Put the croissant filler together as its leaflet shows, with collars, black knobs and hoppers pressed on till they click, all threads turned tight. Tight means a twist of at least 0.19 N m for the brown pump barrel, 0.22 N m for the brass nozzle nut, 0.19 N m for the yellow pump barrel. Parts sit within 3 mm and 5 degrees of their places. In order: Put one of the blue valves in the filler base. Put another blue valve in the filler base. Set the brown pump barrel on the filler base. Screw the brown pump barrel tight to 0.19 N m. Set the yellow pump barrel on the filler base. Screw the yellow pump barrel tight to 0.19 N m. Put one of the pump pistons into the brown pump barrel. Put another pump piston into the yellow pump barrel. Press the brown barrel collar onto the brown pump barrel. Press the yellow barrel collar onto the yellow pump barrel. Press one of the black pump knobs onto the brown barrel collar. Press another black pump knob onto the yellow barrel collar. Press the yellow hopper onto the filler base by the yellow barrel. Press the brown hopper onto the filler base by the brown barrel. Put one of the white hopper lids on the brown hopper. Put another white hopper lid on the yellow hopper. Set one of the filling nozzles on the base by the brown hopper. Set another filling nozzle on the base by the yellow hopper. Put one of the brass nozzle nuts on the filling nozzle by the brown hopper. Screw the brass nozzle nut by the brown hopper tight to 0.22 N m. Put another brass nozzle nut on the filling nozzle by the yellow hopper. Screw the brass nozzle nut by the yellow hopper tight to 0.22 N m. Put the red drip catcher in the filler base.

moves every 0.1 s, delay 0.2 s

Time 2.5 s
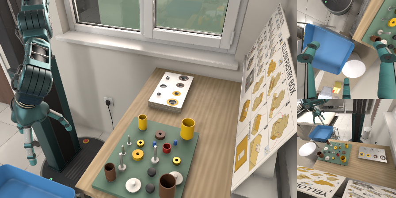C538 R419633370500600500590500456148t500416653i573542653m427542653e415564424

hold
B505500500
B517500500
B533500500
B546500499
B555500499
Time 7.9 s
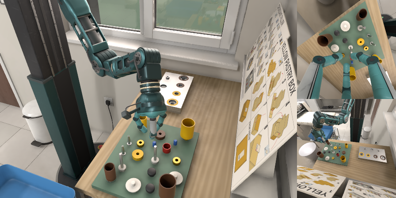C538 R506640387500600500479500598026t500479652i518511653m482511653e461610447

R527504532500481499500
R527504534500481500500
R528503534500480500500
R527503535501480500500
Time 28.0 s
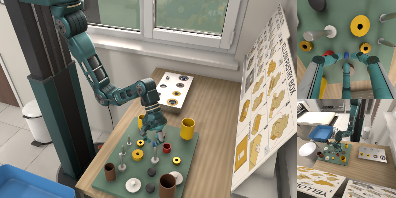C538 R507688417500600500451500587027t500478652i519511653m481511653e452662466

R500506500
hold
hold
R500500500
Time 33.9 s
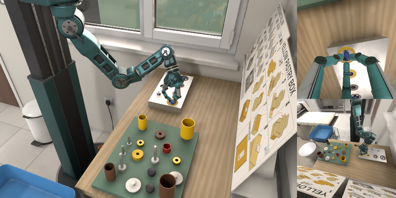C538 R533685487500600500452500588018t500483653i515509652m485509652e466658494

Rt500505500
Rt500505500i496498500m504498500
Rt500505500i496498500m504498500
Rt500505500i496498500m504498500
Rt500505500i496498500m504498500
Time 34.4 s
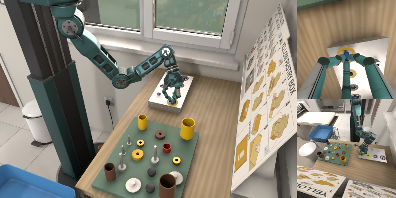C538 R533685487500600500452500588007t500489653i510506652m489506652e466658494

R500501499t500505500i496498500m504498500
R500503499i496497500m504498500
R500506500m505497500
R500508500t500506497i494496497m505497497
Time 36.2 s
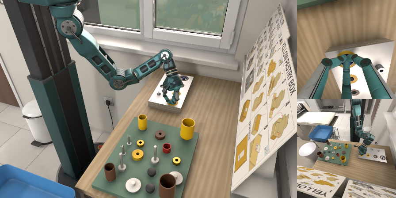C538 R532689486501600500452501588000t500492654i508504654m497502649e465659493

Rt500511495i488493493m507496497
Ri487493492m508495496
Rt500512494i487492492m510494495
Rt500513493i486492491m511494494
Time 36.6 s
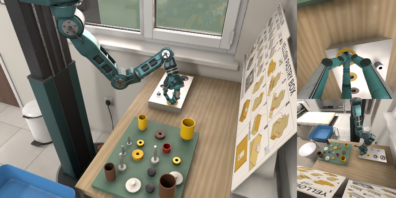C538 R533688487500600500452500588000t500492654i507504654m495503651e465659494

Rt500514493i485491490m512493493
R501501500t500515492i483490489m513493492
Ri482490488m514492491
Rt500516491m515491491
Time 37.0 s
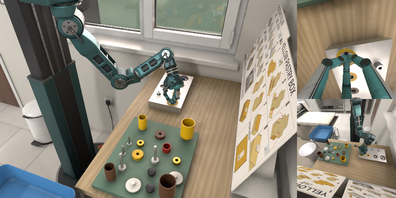C538 R533688487500600500452500588000t500493654i507504653m495503651e465659494

Rt500510495i489494493m508495496
Rt500505497i494497497m502499499
hold
hold
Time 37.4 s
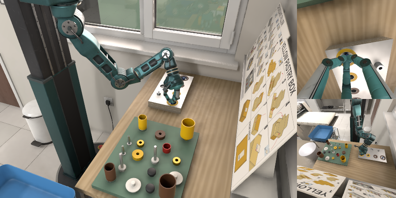C538 R533688486500600500452500588000t500493654i507504654m495503651e465659494

R500499501t500505497i495497496m502499499
R500497500t500499498i499500497m497502500
R501496500t500490499i507504499m490506501
R500496500t500486499i512507499m486508501
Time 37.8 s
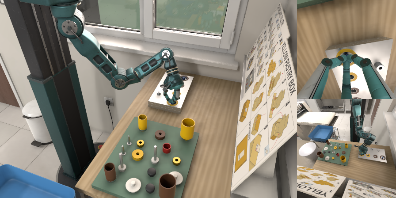C538 R533688486500600500452500588000t500492654i507504654m495503651e465659494

R500497500t500487500
Rt500493500m493504501
Rt500498500
hold
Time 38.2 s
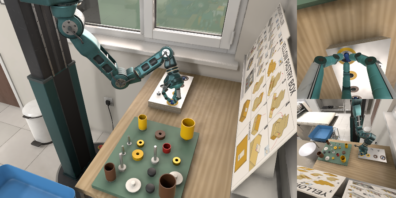C538 R533686487500600500452500588023t500479652i516509652m483510652e466658494

Rt500502500i499499501m502499500
Rt500505500i497498501m504498500
Rt500505500i496498500m505497500
Rt500505500i495497500m505497500
R500501500t500505500i495497500m505497500
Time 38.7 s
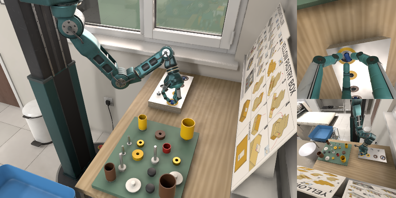C538 R533686487500600500452500588024t500480653i518510653m483510653e466658494

Rt500505500i495497500m505497500
R500501500t500505500i495497500m505497500
R500501500t500505500i495497500m505497500
R500502500t500505500i495497500m505497500
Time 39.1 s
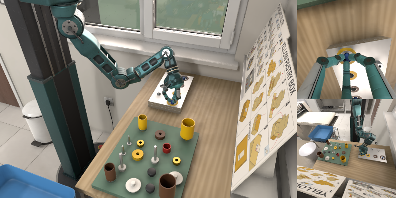C538 R533686487500600500452500588010t500487653i512507653m489506653e466658494

Rt500505500i495497500m505497500
R500501500t500505500i495497500m505497500
R500501500t500504498i495497497m505497497
R500502500t500505497i493496496m507496496
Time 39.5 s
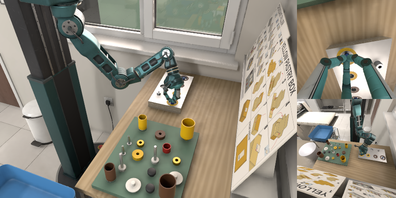C538 R533687487500600500452500588000t500492653i508504654m493504654e466658494

R499505500t500506497i492496496
R499506500
R498510500
R497514500
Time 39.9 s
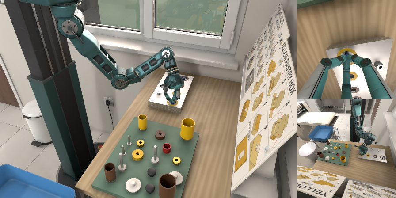C538 R533687486501600500452500588000t500492653i507504654m494503653e466658494

R496517500t500505498i493496496
R498516501m504498499
R499515503t500505497i493496496m502499500
R499515504
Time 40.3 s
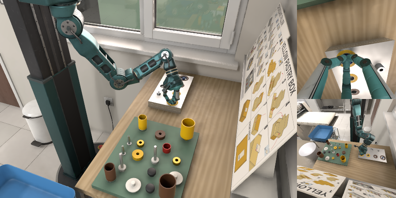C538 R532689486502600500452501588000t500491654i508505654m497502650e465659493

Rt500505497
R499513504t500512494i485491490m508495496
R500510503t500513493i483490489m510494495
R501506503t500515493i482490488m511494494
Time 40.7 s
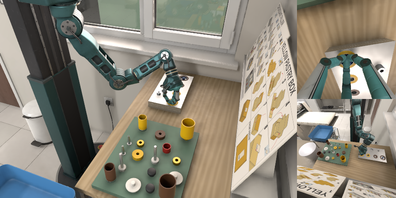C538 R532689486502600500452501588000t500490653i508505654m498501649e464659493

R501501504500500502500t500515492i481489487m512493493
R502497504t500516492i480489487m513492492
R502497503t500517491i479488486m515492491
Rt500518490i478487484m517490489
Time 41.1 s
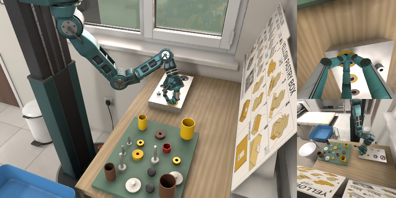C538 R533688486500600500452500588000t500491653i508504654m497502650e465659494

Rt500518490i477487484m518490488
Rt500515491i480489486m515491490
Rt500508495i489494493m507496496
Rt500504497i494497496m502499499
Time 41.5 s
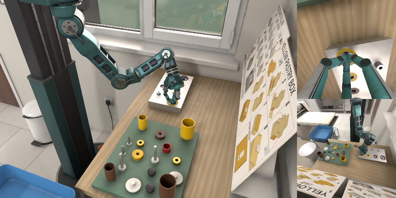C538 R533688487500600500452500588000t500492653i507504654m497502651e466658494

Rt500503497i495497496m501500499
R500498500t500498499i500500498m495503501
R500496500t500490500i508505499m487507502
R500495500t500486500i512507499m484509502
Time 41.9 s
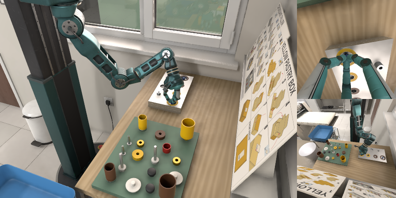C538 R533688487500600500452500588000t500490653i508505654m495503651e466658494

R500496500t500489500
Rm493504500
R500499500t500499500i502501500
hold
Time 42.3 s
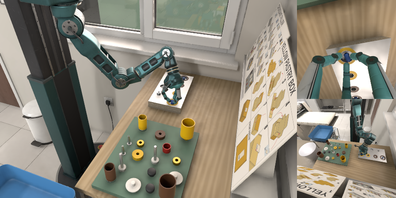C538 R533686487500600500452500588027t500477652i518511652m481511653e466658494

Rt500501500
Rm501500500
Rm500500501
Rt500505500i496498500m504498500
hold
Rt500505500i496497500m505497500
R500501500t500505500i495497500m504497500
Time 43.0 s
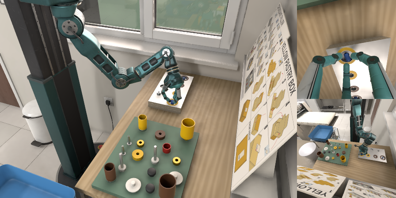C538 R533686487500600500452500588023t500481652i517510653m483510653e466658494

Rt500505500m504497500
R500501500t500505500i495497500m505497500
R500501500t500505500i495497500m505497500
R500502500t500505500i495497500m505497500
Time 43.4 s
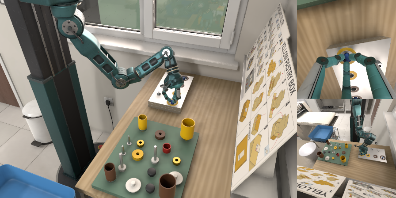C538 R533686487500600500452500588013t500486652i513508653m487508653e466658494

Rt500505500i495497500m505497500
Rt500505500i495497500m505497500
R500501500t500501499i498499499m502499499
R500502500t500506497i492495495m508495495
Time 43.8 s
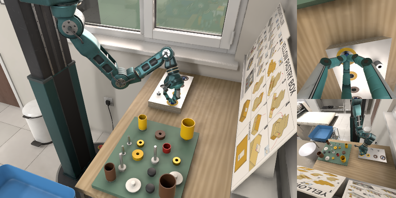C538 R533687487500600500452500588001t500492653i508504653m492504653e466658494

R499504500t500505497i493496496m506496496
R499505500m506497497
R499508500t500505498m505497498
R498512500
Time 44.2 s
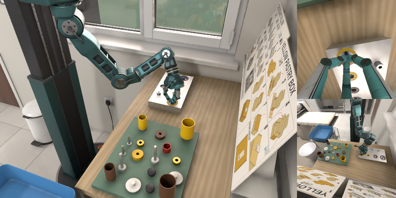C538 R533687487500600500452500588000t500492652i507504653m494504652e466658494

R498514501
R499515502t500505498i494496497
R500515502m502499500
R500515503t500505497i494496496m501500500
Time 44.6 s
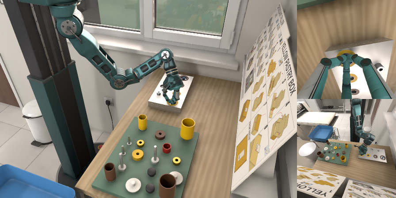C538 R532689486501600500452501588000t500491653i508505654m497502650e465659493

Rt500510494i487493492m506497497
Rt500519489i478487484m514492490
R500510503t500524485i471483477m521488484
R500506503t500521488i475486481m517490488
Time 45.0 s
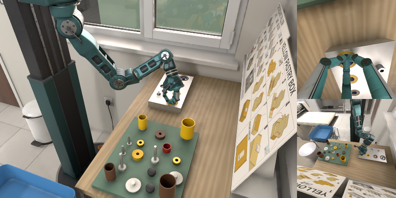C538 R532689486501600500452501588000t500491653i508505653m498501648e464659493

R501502504t500520489i476486483m517490489
R502497504t500521489i475486482m518490488
R502496503t500521488i474485481m519489487
Rt500522487i474485480m521488485
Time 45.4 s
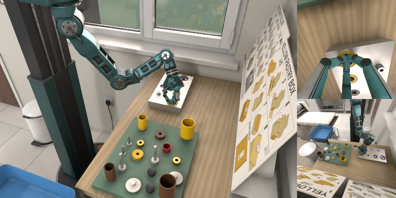C538 R533689486500600500452500588000t500492653i507504653m497502649e465659494

Rt500520488i475486481m519489486
Rt500517490i480488485m515491490
Rt500516491i481489486m514492491
R500500500t500518490i478488484m517490489
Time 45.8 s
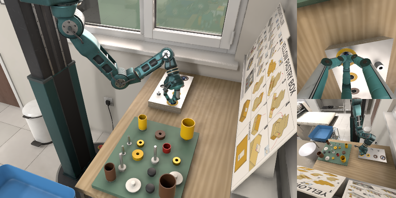C538 R533688487500600500452500588000t500492653i507504653m497502650e465658494

Rt500517490i479488484m516491489
R500498500t500508494i488493491m507496495
R500496500t500495498i503502497m493504501
R500495500t500487499i511506499m485509502
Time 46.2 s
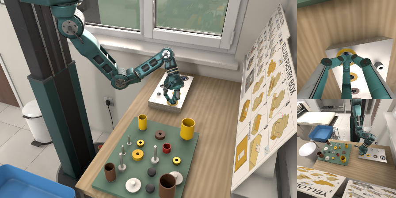C538 R533688487500600500452500588000t500492653i507504653m497502650e466658494

R500495500t500488500i511506500m485509503
hold
hold
hold
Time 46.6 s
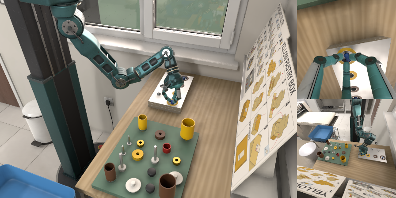C538 R533686487500600500452500588024t500479652i517510653m483510652e466658494

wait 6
R498500500t500497500i503502500m497502500
R497500499t500491500i508504500m492504500
R495500498t500486500i512507500m488507500
R495500497
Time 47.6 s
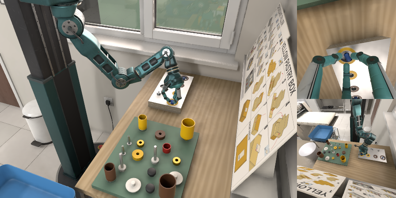C538 R533686487500600500452500588029t500477652i520511653m480511652e466658494

R494500497
R494500497
R494500497
R495500498
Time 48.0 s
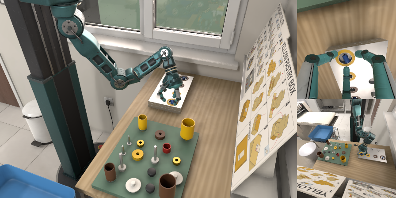C538 R530686485500600500452500588054t500464652i530518653m470518652e464659493

R496502499
R498503499
hold
hold
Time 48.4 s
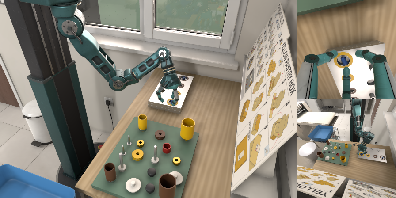C538 R528686485500600500452500588055t500464652i531518653m469518652e462660493

hold
hold
hold
R499499500
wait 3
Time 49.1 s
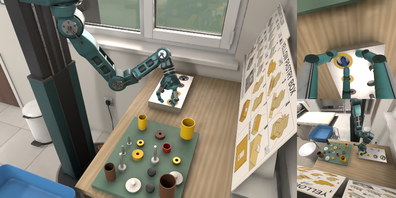C538 R528687485500600500452500588055t500464652i531518653m469518652e462660493

R500502501
R501503500
R501504500
R500503499
hold
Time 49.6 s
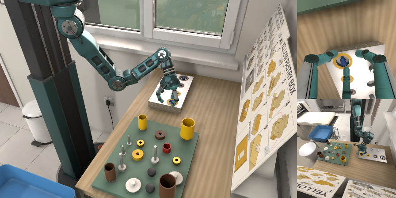C538 R528687485500600500452500588055t500464652i531518653m469518652e462660493

R500500499
hold
Ri501501500
hold
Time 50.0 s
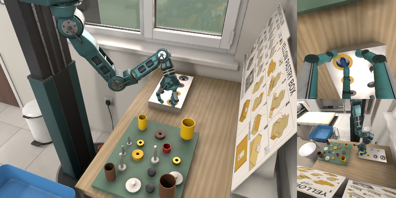C538 R528688484500600500452500588055t500464652i531518653m469518652e462661492

hold
hold
R500500499
hold
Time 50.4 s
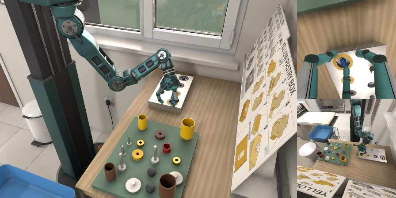C538 R528688484500600500452500588056t500464652i532518653m469518652e462661493

R500499498
R500498497
R500497496
R500497496
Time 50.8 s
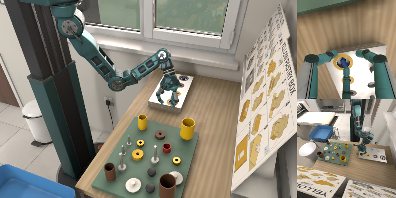C538 R528688484500600500452500588056t500464652i532518653m469518652e462661492

R500497496
R500498496
R500499497
R500500498
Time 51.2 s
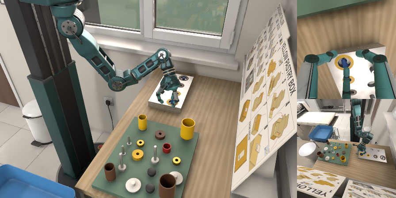C538 R528686482500600500452500588057t500464652i532518653m468519653e462660492

hold
Rm502499500
hold
hold
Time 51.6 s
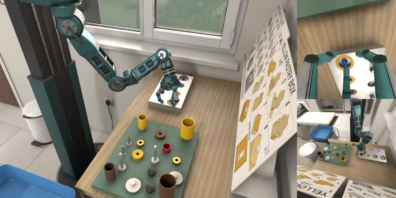C538 R528686482500600500452500588057t500464652i532518653m467519653e463660491

Rm503498500
hold
R500500498m504498499
hold
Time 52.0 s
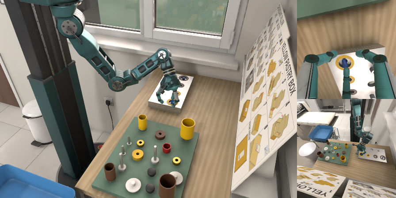C538 R528686482500600500452500588057t500464652i532518653m467519653e463660491

R500499497
R500499496
R500499495
R500500496
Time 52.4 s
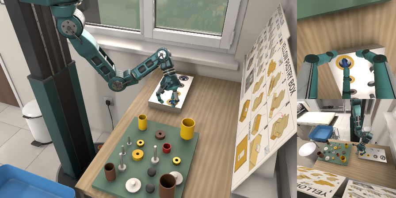C538 R528685481500600500452500588056t500464652i532518653m469518652e463660491

R500500496
R500500497
R499500498
R499501499m501499501
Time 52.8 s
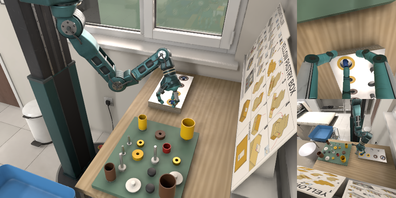C538 R528685480500600500452500588055t500464652i532518653m470518652e463660490

Rm500500501
hold
R500501500m499501501
hold
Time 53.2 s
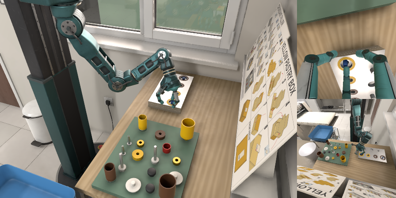C538 R528685479500600500452500588054t500464652i532518653m471517652e463660490

R500501499m498501501
hold
R500501498m498501501
Rm498501501
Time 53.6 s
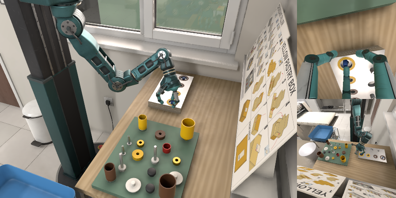C538 R528685479500600500452500588055t500464652i532518653m470517652e463660490

R500501498m498501501
R501500499
R501499499m497501500
R501496500
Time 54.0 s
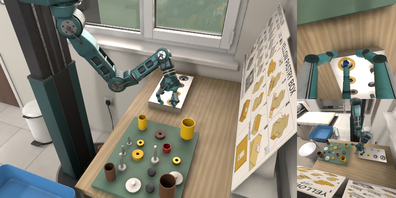C538 R528684478500600500452500588055t500464652i532518653m470518653e463660490

R500496500
Rm501500500
hold
hold
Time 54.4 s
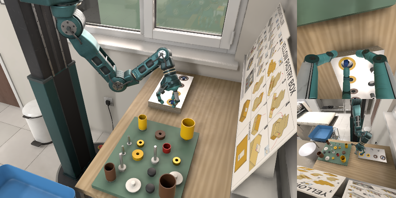C538 R528683478500600500452500588057t500464652i532518653m467519653e463660490

hold
R501500502t500505500i495497500m505497500
R503499504t500511500i490494500m510494500
R505499507t500512500i489494500m511494500
R507500509t500502500i497498499m504498499
